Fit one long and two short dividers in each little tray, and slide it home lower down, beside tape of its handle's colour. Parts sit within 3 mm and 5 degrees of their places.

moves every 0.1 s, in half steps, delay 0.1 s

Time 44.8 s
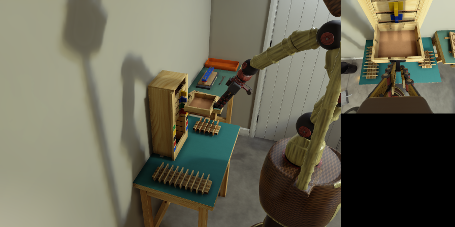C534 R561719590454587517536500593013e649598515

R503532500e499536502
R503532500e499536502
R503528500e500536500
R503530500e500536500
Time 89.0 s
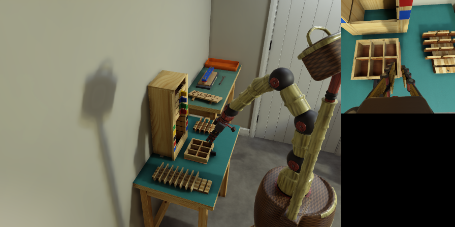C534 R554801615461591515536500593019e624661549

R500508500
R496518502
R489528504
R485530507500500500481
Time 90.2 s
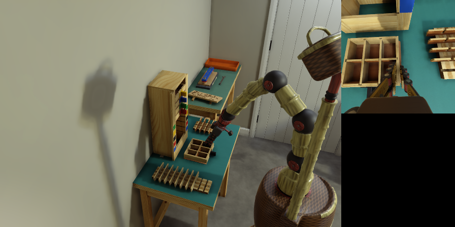C534 R550810616461591515536500593008e619667554

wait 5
R502500501
hold
hold
hold
R501488498499500502500
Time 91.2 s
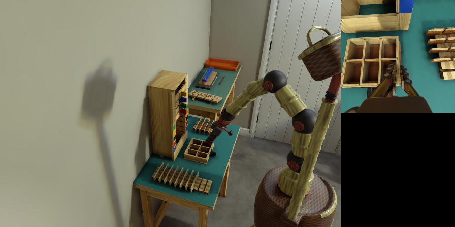C534 R550810617461591515536500593008e619667554

R501472498499498502500
R501446498
R501422498
R501406498499500502500
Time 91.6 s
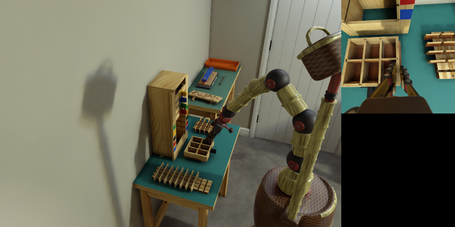C534 R550803616460591515535501594008e621664552

R501400498
R503398500
R500400500
R494416501
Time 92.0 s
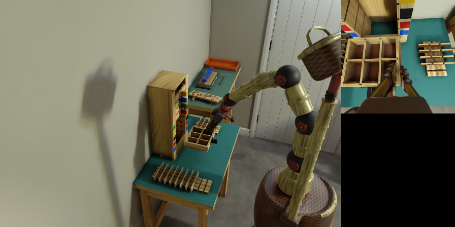C534 R551782616460590514535501594008e628655543

R486436505499500502500
R472464511
R457484518
R459496515
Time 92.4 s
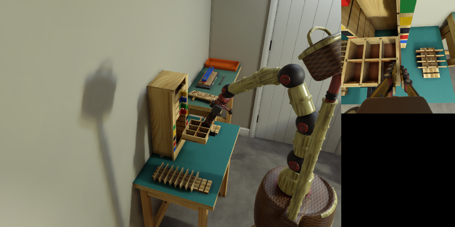C534 R546771618460591514535501594008e630652540

R471494509
R489492502
hold
R503496500
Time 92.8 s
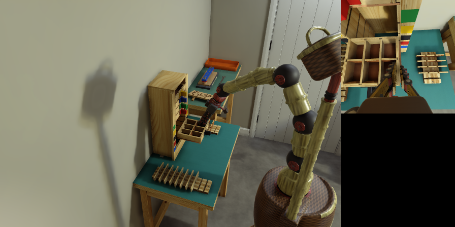C534 R541771620460590514535501594008e626653542

hold
R502496501499500502500
hold
R501496498
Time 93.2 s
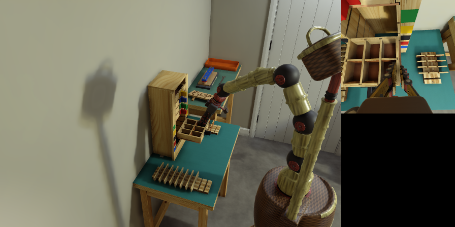C534 R541771620459590514535501594008e626653543

R497498498
R492500497
R494498498
R497496500
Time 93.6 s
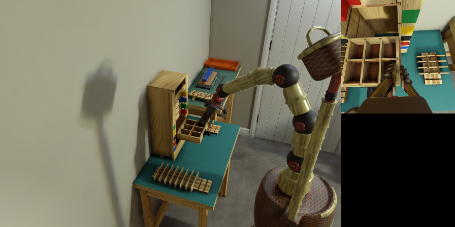C534 R540771620460590514535501594008e625654543

R500496500
hold
R501498498
hold
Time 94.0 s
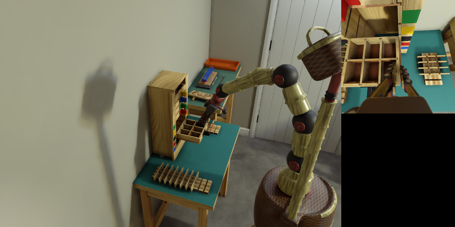C534 R539772620459590514535501594008e625654543

R500498500
hold
R499496502
R495494504
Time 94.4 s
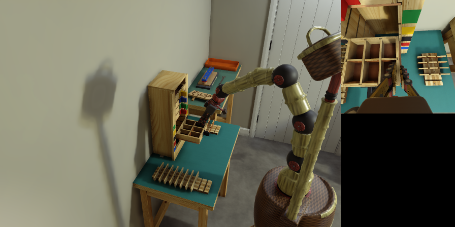C534 R539772620459590514535501594008e625654543

R490494503
R494494501
R498496499
hold
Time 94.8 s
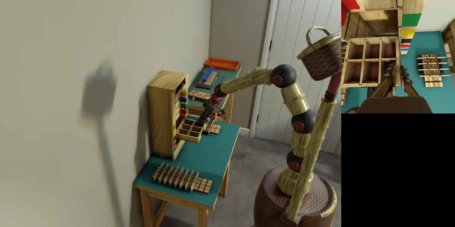C534 R537772621460590514535501594008e624654544

hold
R493496502
R482496507
R468496513
R458496516
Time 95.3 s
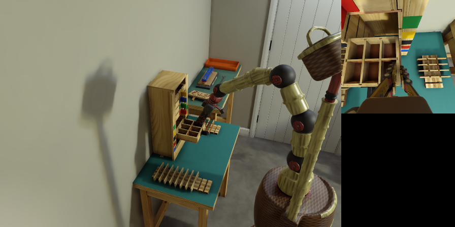C534 R535772622459590514535501594008e622655545

R454496518
R455494517
R464496511
R477498508499500502510
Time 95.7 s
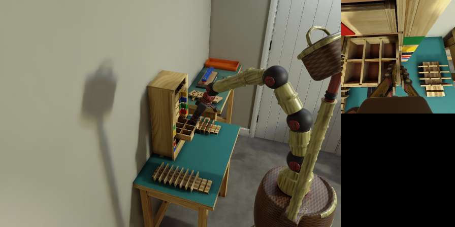C534 R525772626460591514535501594008e616658550

R489498504
hold
hold
hold
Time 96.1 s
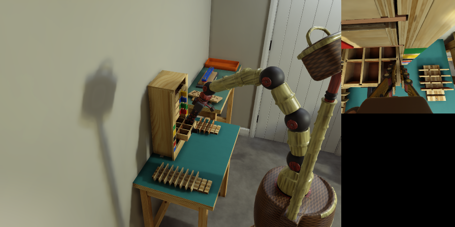C534 R521772627460591514535502594012e614660551

R503496500502500501500
R504494498
R508484496501500498500
R514472495501502498500
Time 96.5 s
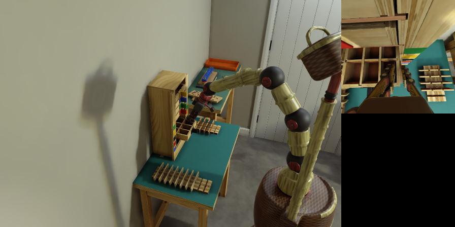C534 R521772627459590514535501594018e614660551

R520458493501502498500
R527452487
R533464472
R540486455
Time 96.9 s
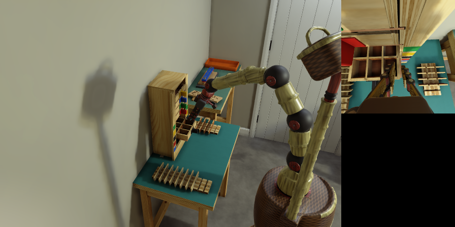C534 R525764625460591515536500593018e618656547

R550496435
R559496424
R557498426
R548504438
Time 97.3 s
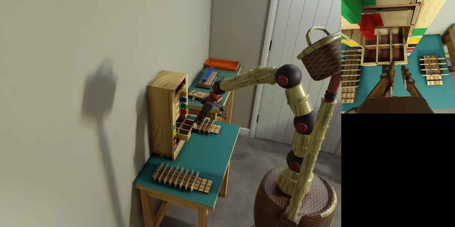C534 R536763612460590516536500593018e628651536

R527524460
R508540479
R496542492
R490532497
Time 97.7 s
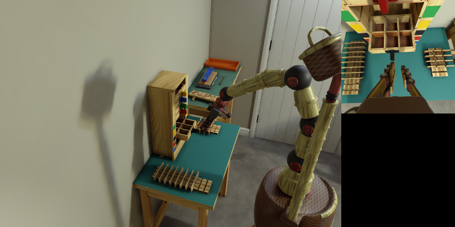C534 R542768603460590515536500593018e632649531

R480516503
R471502509
R461494516
R454498518
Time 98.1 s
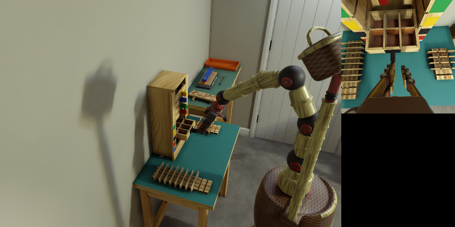C534 R537772603461591515536500593018e628651534

R453498520
R455496517
R465494514
R477496511
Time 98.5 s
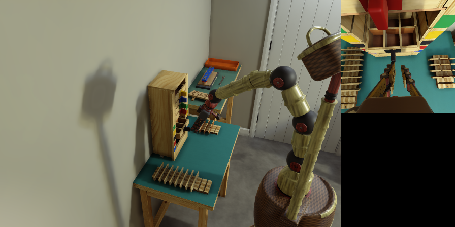C534 R527773607461591515536500593018e621654539

R488496506
R492496504
hold
hold
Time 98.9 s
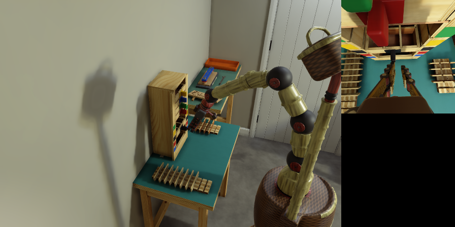C534 R523772609461591515536500593018e618655541

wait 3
R503496500
hold
hold
R510488497500500500515
R516474495
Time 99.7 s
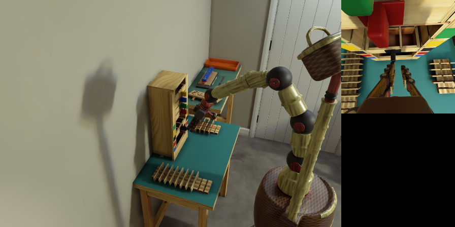C534 R522772609461591515536500593018e618655541

R518450493500500503500
R513428492
R506410495500500503500
R501402496500500503500
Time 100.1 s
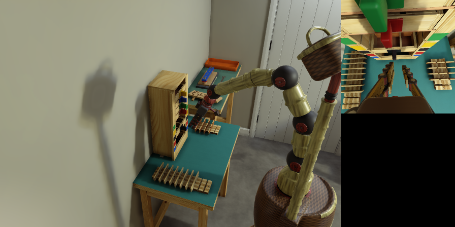C534 R525763607459590515536500593029e624652536

R500398497502500504500
R500396497
R501398496500500503500
R500398497500500503500
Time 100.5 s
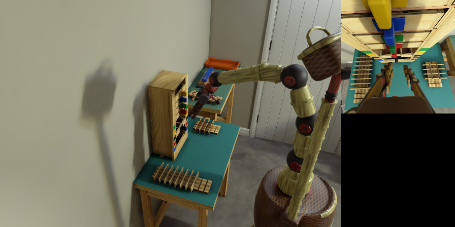C534 R525741606457589516536500593033e630648530

R500398497500500503500
R498396496500500503500
R499398494502500504500
R498402496504500505500
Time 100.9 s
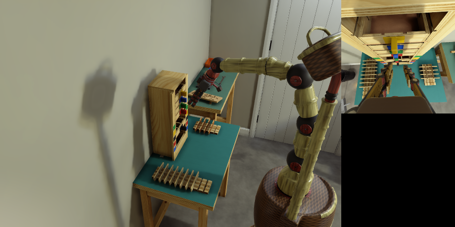C534 R525722606456588517536500593033e634646527

R489412502
R480430507
R474458511499500502500
R478480509
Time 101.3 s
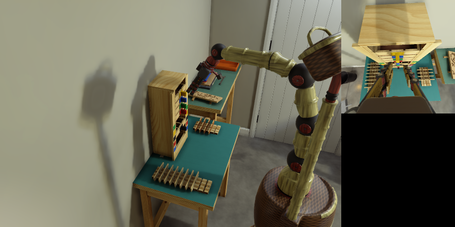C534 R522700605454587519536499593033e634645527

R489492504
hold
hold
hold
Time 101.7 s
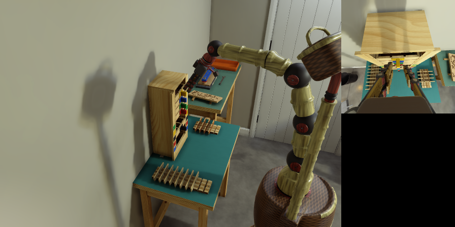C534 R519698607453587518536500593033e632646528

hold
hold
hold
R503496502
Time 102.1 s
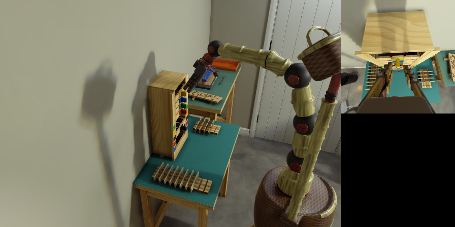C534 R519698607453586518536500593033e632646528

hold
hold
hold
R500506500
R493518502
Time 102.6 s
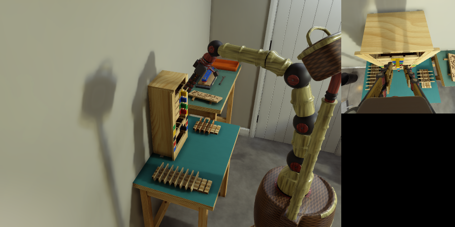C534 R519698607453586518536500593033e632646528

R489530504
R485534507500500500466
R488528506
R493518502
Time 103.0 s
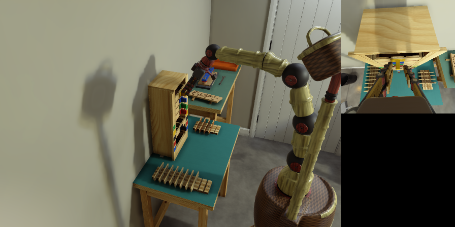C534 R516704608453587518536500593033e629647530

R500506500
R503500500
hold
hold
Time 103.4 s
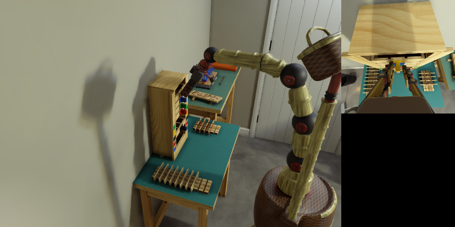C534 R514707608453586518536500593022e628647531

hold
hold
hold
R515496496
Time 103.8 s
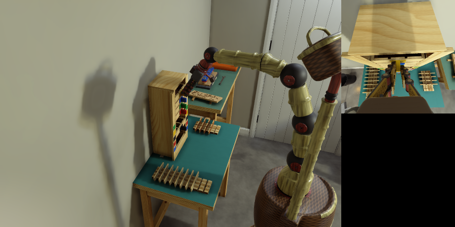C534 R514707608453586518536500593013e628647531

R529496491
R551496481
R572496474
R583494469
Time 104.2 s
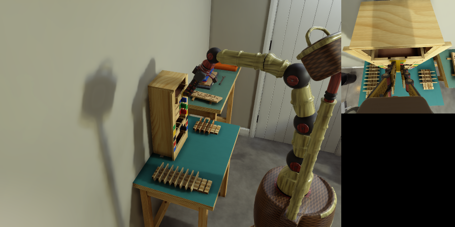C534 R519708606453586518536500593014e633646527

R583494469
R580496472
R581498471
R583496469
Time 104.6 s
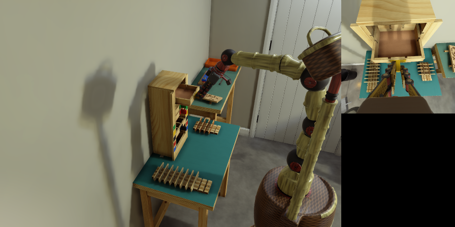C534 R537708599453586518536500593013e647643517

R583494469
R577498473
R569506474
R549528484
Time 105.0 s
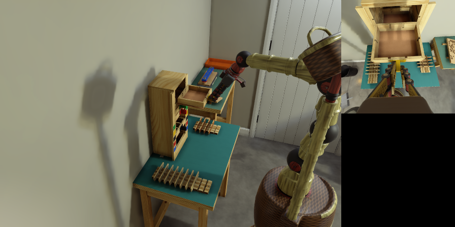C534 R554708593453586518536500593013e658643505

R526552492
R511576498
R504590501
R504598501e484498518
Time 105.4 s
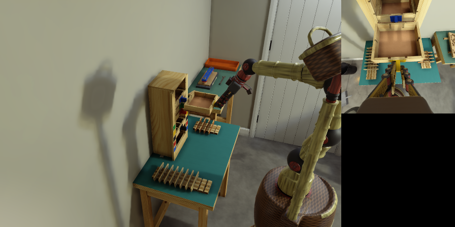C534 R561719590454587518536500593013e661644501

R503598500e482496521
R503596500e477500525
R503598500e473504530
R503598500e469506535
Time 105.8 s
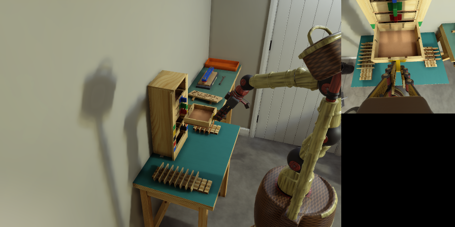C534 R561742591454587518536500593013e657644506

R504598501e466508539
R504598501e460510545
R503598500
R503598500
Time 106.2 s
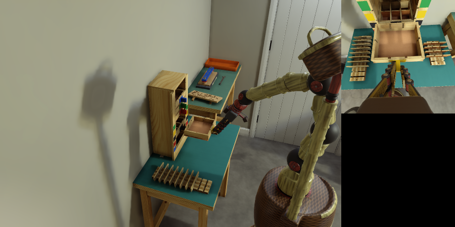C534 R561765591454587518536500593013e650646514

R503598500
R503598500
R502596501
R502588501
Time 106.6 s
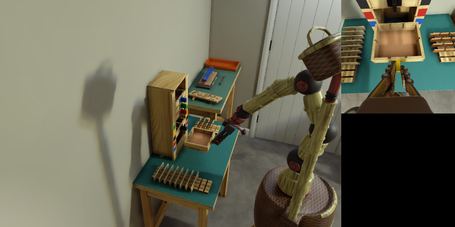C534 R561785591454587518536500593013e641653525

R503578500
R503554500
R500530500
R499510502
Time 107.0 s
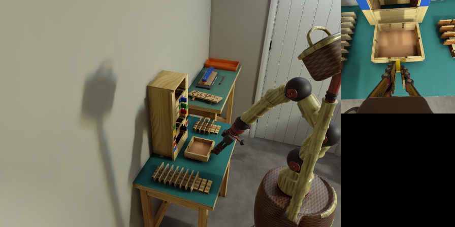C534 R561806591454587518536500593013e636664530

hold
hold
hold
hold
hold
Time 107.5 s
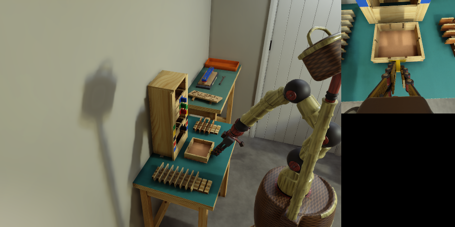C534 R560807591453587518536500593013e636666530

R501494498
R501492498
hold
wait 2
R501496498
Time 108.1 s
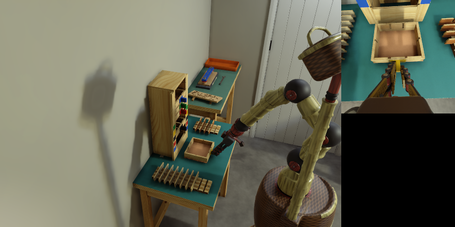C534 R560807591454587518536500593013e636666530

R501498498
R503502500
R502504501
R503504500
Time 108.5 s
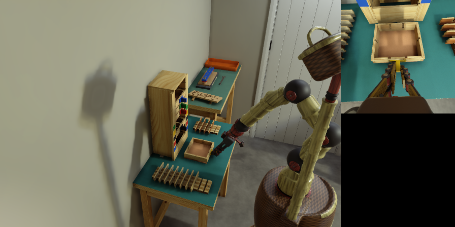C534 R560808591453587518536500593013e636666530

R503504500
R503504500
R503502500
hold
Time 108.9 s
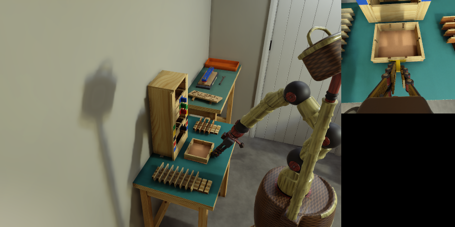C534 R560809591453586518536500593013e636668530

R501502498
R502498501
hold
R501498498
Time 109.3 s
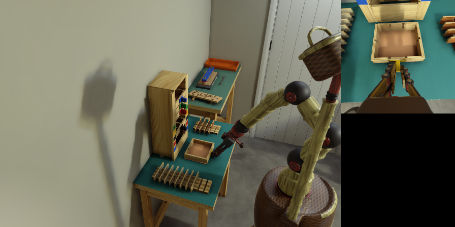C534 R561809591453586518536500593013e636668530

R501498498
hold
hold
R501498498500500500521
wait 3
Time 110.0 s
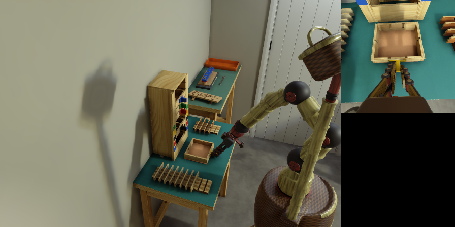C534 R560809591453586518536500593013e636668530

hold
hold
hold
hold
